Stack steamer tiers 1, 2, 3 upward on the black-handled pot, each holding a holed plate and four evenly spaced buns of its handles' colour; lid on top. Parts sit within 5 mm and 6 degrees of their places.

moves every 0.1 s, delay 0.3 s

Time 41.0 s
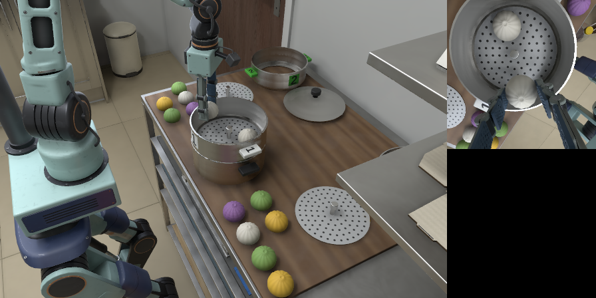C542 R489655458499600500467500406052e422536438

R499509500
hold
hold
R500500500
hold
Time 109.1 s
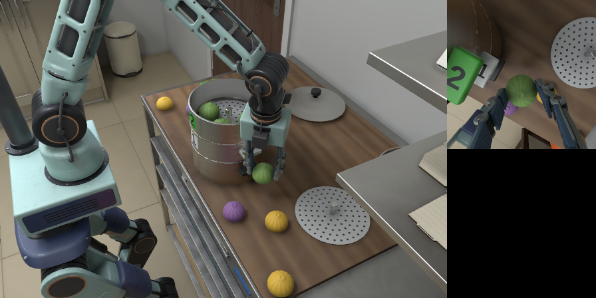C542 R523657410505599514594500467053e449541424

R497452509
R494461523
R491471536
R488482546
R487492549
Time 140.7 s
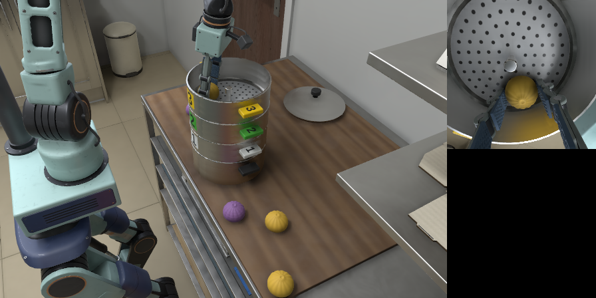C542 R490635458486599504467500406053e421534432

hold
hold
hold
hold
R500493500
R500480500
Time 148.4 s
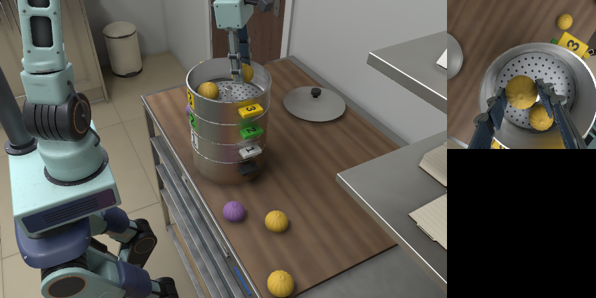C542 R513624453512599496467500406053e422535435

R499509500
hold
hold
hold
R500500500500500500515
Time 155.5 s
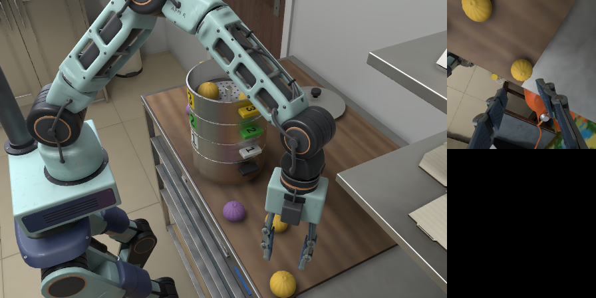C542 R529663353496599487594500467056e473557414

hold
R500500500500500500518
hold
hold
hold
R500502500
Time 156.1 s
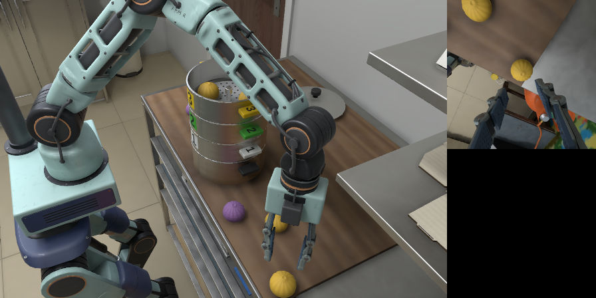C542 R529664353496599487594500467056e473557414

R501515500
R502530500
R503543499
R503548499
R502541500
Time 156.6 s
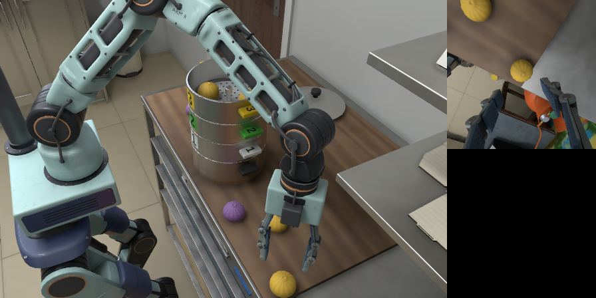C542 R530668353496599487594500467071e475559414

R500528500e511514499
R500513500
R500504500
hold
R500499500500500500483
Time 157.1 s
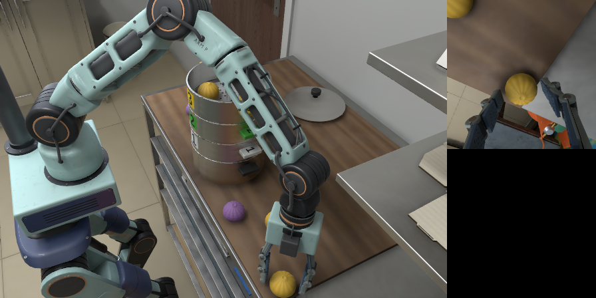C542 R530688353495599487594500466071e483568412

hold
hold
hold
R500498500500500500497
R500486500
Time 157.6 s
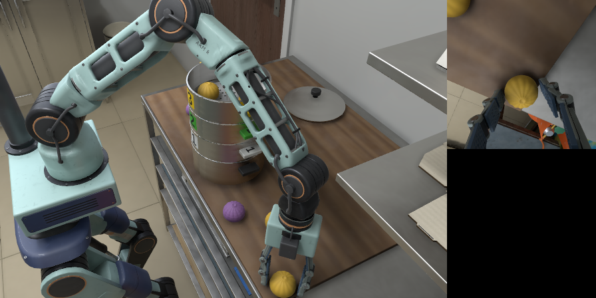C542 R530688353495599487594500466055e483568412

R500472500
R500458500
R500452500
R500457500
R500469500
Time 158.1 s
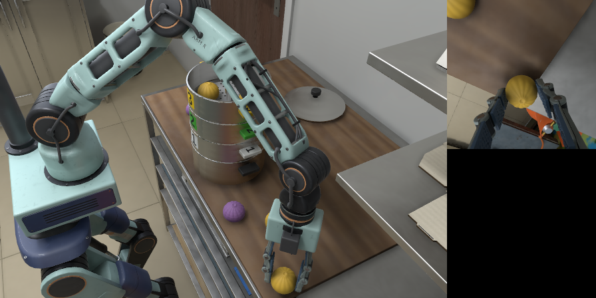C542 R530680353495599487594500467052e478562413

R500484500e496496503
hold
hold
hold
R498488505
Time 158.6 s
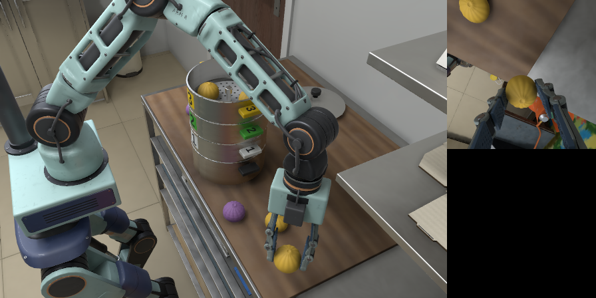C542 R530663353496599487594500467052e473557414

R496475511
R491467521
R487466530
R486466537
R485468539
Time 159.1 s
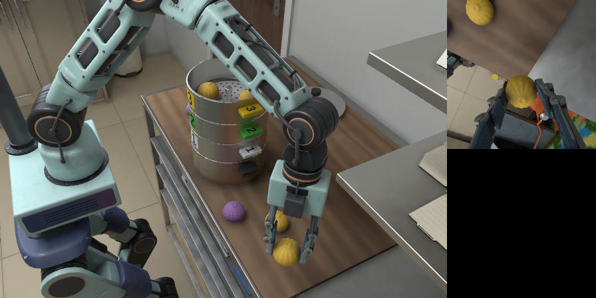C542 R529657356496599487594500467052e468552417

R485471539e468483514
R485472539e468485512
R486472541
R486473541
R485474541
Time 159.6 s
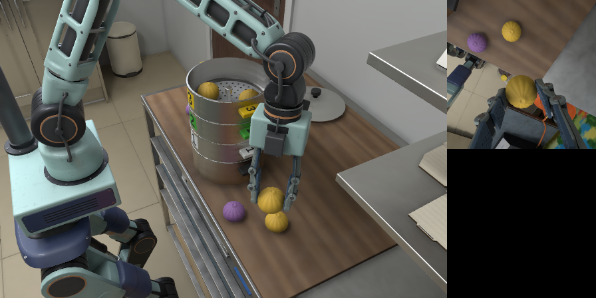C542 R521639377496599487594499467052e449541425

R485474541
R485475543
R485477543
R485478544
R484479545
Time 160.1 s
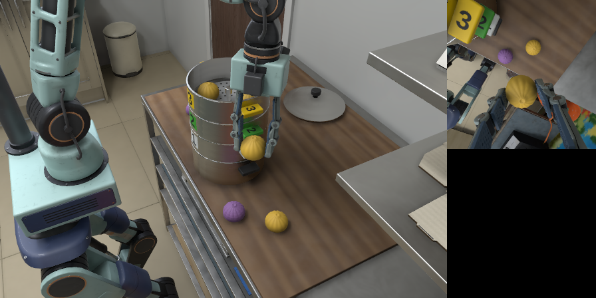C542 R513624399496599487594499467052e431535423

R484483545
R484487545
R484494547
R484504544
R488521533
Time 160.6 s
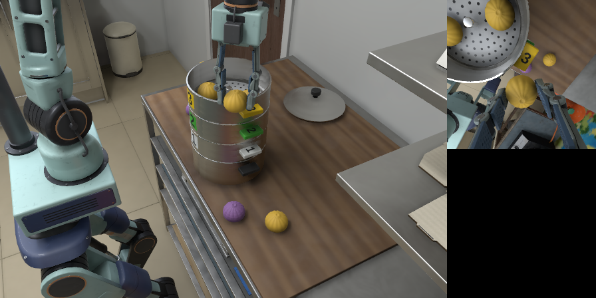C542 R505613423496599487594500467052e421533419

R493535519
R497541508
R499540502
R500531499
R500520499
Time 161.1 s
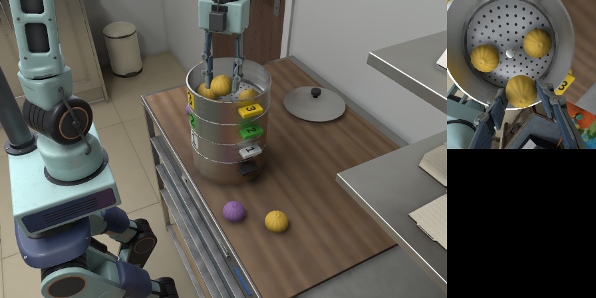C542 R499623441495599486594500467052e422533422

R500509500
hold
R500500500
hold
R500500500500500500516
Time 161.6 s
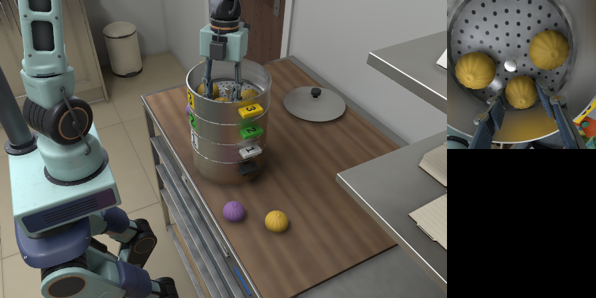C542 R498635441495599487594500467052e424534425

hold
hold
hold
R500498500
R500486500
R500472500
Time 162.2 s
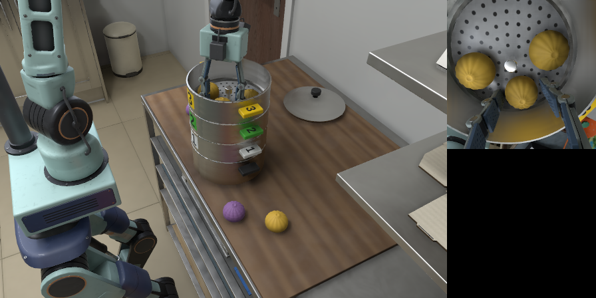C542 R498635441495599487594500467068e424534425

R501459498
R503454494
R510460483
R518473471
R524490461501500500500
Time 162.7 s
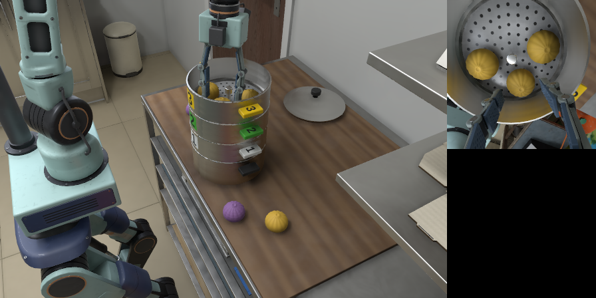C542 R499621440495599487594500467068e421533420

R526506458502500499500
R526518460503500499500e518504512
R525527463503500499503
R523534468502500498500
R520539470502500498500
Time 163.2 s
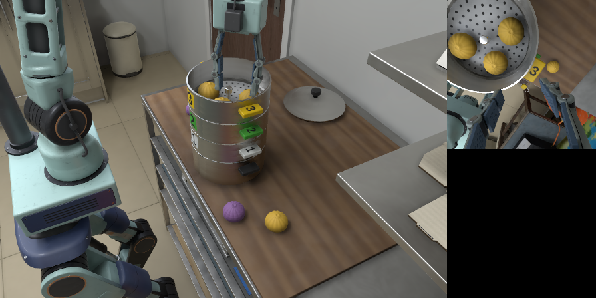C542 R510614422496599490594501467068e427534423

R519543474503500498500
R518545478503500498500
R516546481502500498500
R514547483502500498500
R514549484502500498500e532517503
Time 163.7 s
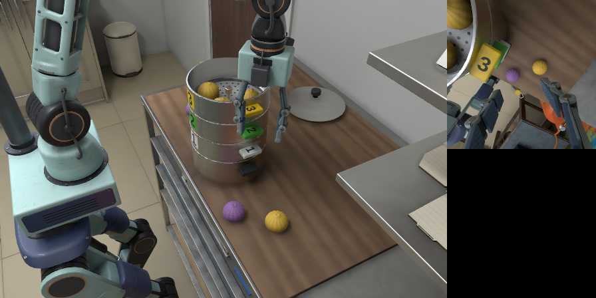C542 R522637405498600497594501467071e443539428

R513549485502500499500e533519502
R512549488501500499500e532520499
R510549489e530520497
R507541493e523517498
R504531497e516513499
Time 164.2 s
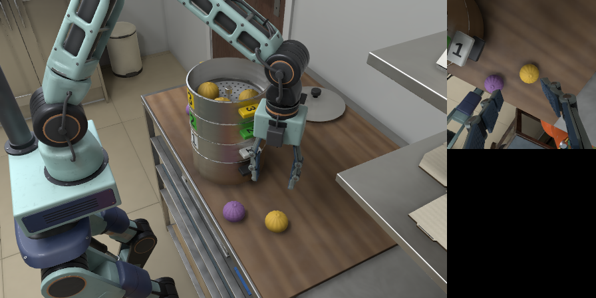C542 R529660397499600500594501467071e462549429

R501516499e508507500
R500505500
hold
hold
R500505500
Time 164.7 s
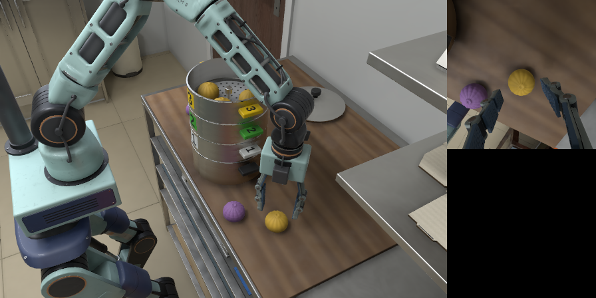C542 R531677394499600500594501467071e469555428

R500512500
R500520500
R499524500
R499521500
R500515500
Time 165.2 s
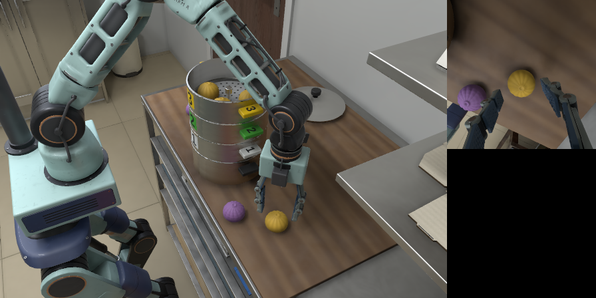C542 R531680394500600500594500467071e472557428

R501508500
R500502500
hold
R500499500500500500482
hold
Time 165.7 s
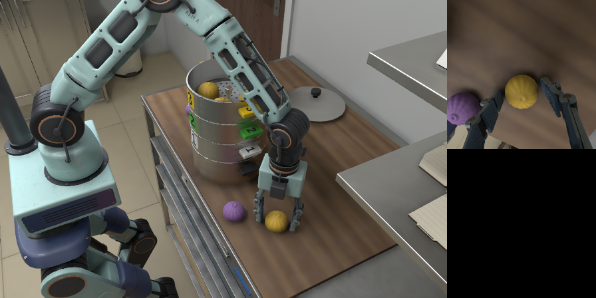C542 R531689394500600500594500467071e475560427

hold
hold
R500498500
R500486500
R500472500
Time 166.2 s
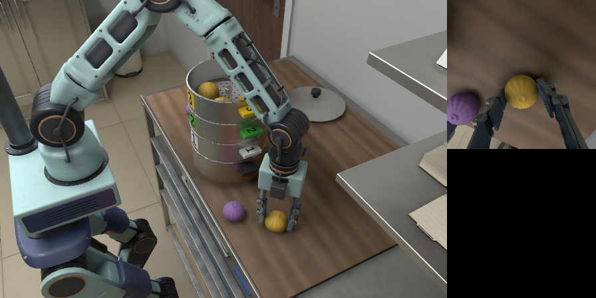C542 R531688394500600500594500467055e475560427

R500459500e481483503
R500453500e479482503
R500457501e481484501
R500469500e486489500
R500485500e494496500
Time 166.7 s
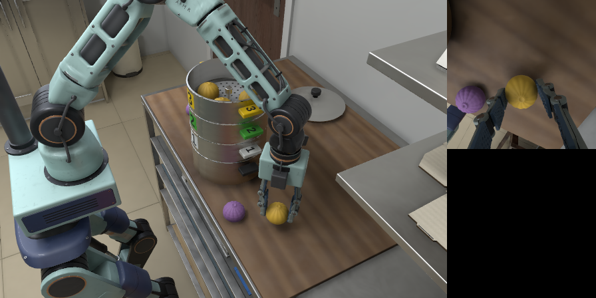C542 R531672394500600500594500467053e467553428

R500495500
hold
hold
R500486502
R499469505
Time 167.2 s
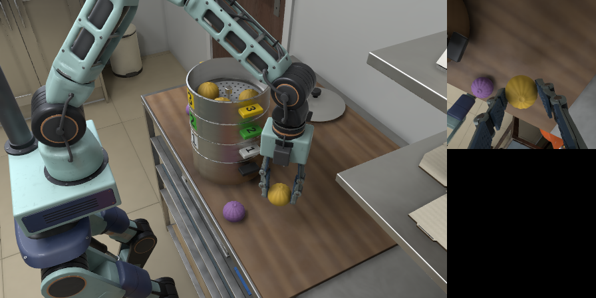C542 R531664394500600500594500467053e463550428

R497456509
R495451514
R494449519
R493450523
R491453528e474489502
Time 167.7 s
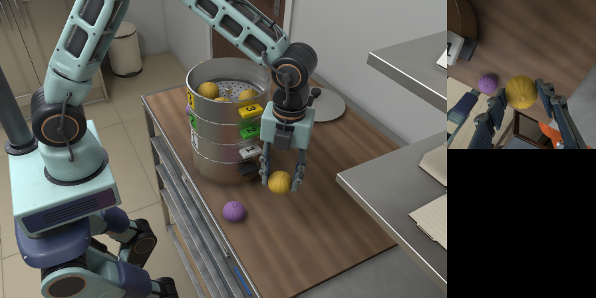C542 R530649397500600500594500467053e454544428

R490457532e476491503
R489461536
R487467539
R486473545
R485479549
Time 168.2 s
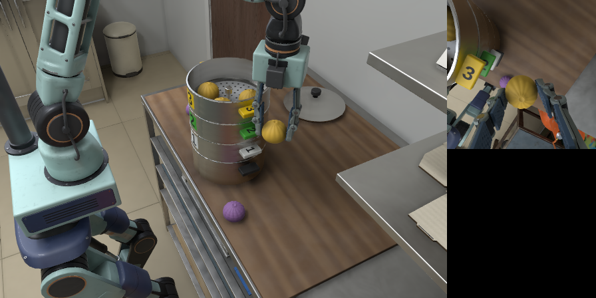C542 R526623412500600500594500467053e440538428

R484489551
R484498551
R483507551
R483513550
R484521547
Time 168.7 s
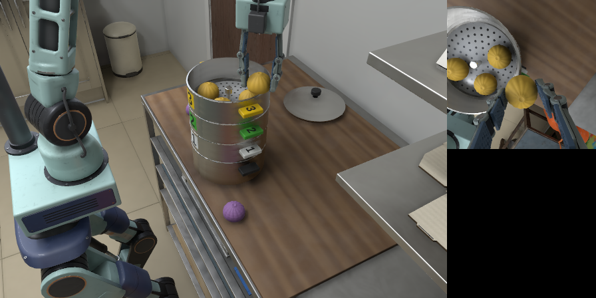C542 R518612437500600500594500467053e430535428

R485528543
R488535533
R491537523e501503514
R495531511
R499521503
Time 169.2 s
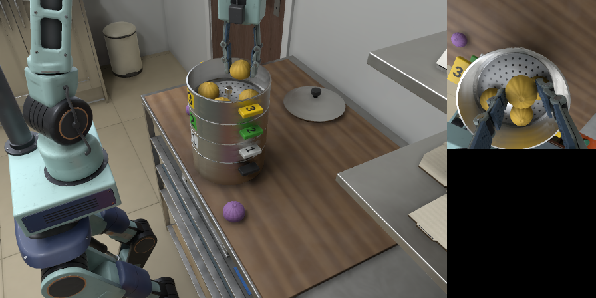C542 R509625464499600499594500467053e429536433

R500511499
hold
hold
hold
R501500500500500500515
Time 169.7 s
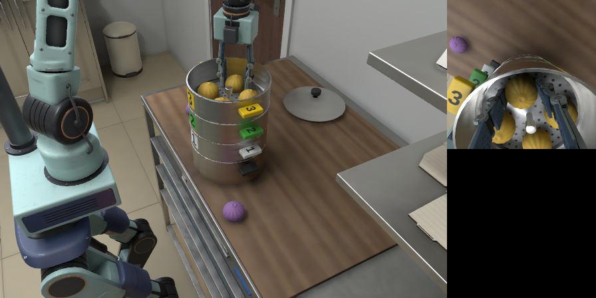C542 R507635467499600500594501467053e430537437

hold
hold
hold
R499497500
R499485500
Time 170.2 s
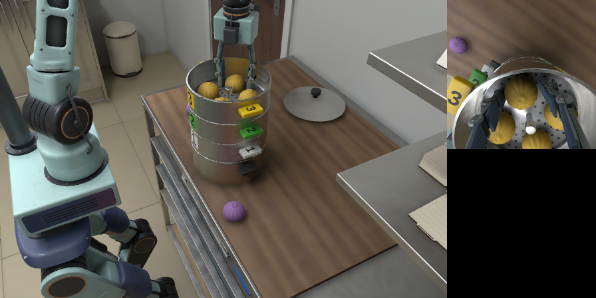C542 R507635467499600500594501467068e430537437

R500471501
R501459503
R503454507
R513461515
R525474523500500500500
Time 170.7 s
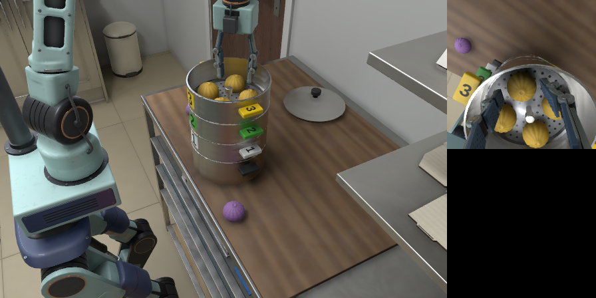C542 R507624467500600500594500467068e428536434

R535493529501500500500
R539507531503500499500
R541518531508500497500
R540523530512501495488e524516515
R539525528514501494500
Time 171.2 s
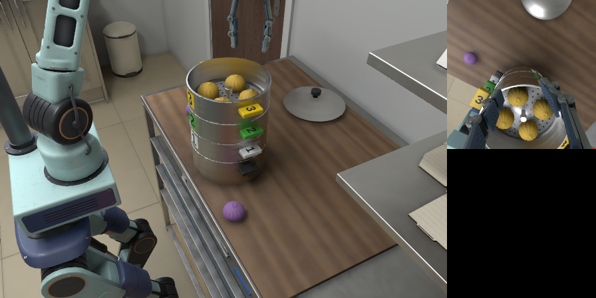C542 R521613480500600502594500467068e440543445

R539527529516501494500
R539529527517501494500
R539530527517501493500
R537530526516502493500
R536532526516502493500
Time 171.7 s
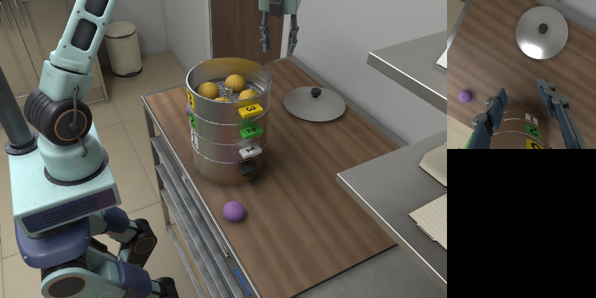C542 R542627495509596527594501466056e453551450

R536533525515501494500
R536534524514501494500e528524502
R535535524510501496500
R533537523505501497500
R531540521
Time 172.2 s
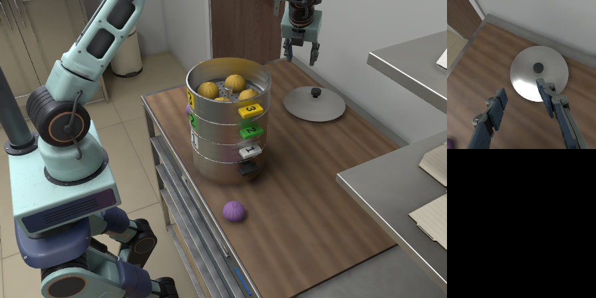C542 R562643509519584551593501464056e467561450

R527541518501501499500
R519538513
R510531506
R504517502
R501506500
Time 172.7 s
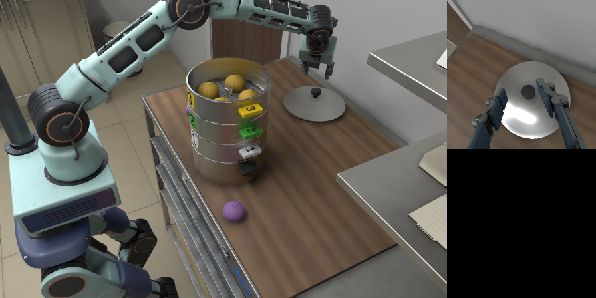C542 R576663519520581554593501463056e481583455

hold
hold
R500506501
R500512502
R501520502
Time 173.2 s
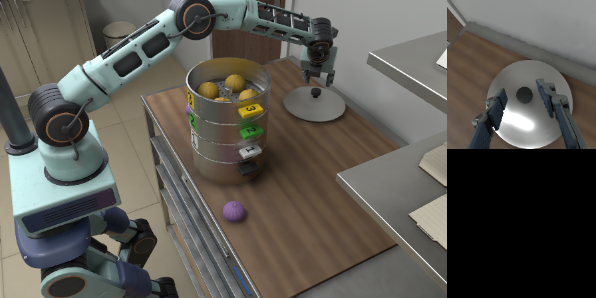C542 R577668520521581555593500463056e483586455

R502523502
R501522502
R500515502
R500507501
hold
